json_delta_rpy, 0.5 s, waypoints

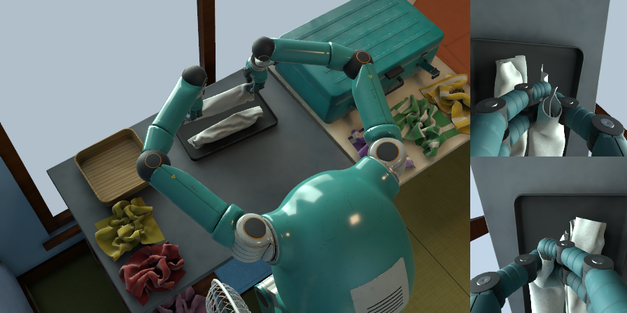R 610 -112 909, 21 0 -98, -98 1 -21, 0, tips 0 -9 146, 12 -2 146, -12 4 147. L 621 121 910, 21 0 -98, 98 -1 21, 0, tips 0 6 147, 12 -6 148, -12 -5 148. Base. Camera -393 620 2466, 43 -29 -85, -53 -85 2

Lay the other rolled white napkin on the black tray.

{"right": {"position": {"x": 72.5, "y": -1.0, "z": -26.6}, "rotation": {"roll": -0.2, "pitch": -12.2, "yaw": 0.0}, "thumb": {"thumb_x": 0.0, "thumb_y": 21.8, "thumb_z": -11.9}, "index": {"index_x": 0.0, "index_y": -14.6, "index_z": -8.3}, "middle": {"middle_x": 0.0, "middle_y": -17.5, "middle_z": -8.8}}, "left": {"position": {"x": 72.2, "y": -1.5, "z": -25.8}, "rotation": {"roll": -0.2, "pitch": -12.2, "yaw": 0.0}, "thumb": {"thumb_x": 0.0, "thumb_y": -24.9, "thumb_z": -14.3}, "index": {"index_x": 0.0, "index_y": 18.4, "index_z": -9.2}, "middle": {"middle_x": 0.0, "middle_y": 18.9, "middle_z": -9.5}}, "base": {"forward": -0.1, "left": 0.0, "turn_left": 0.0}}
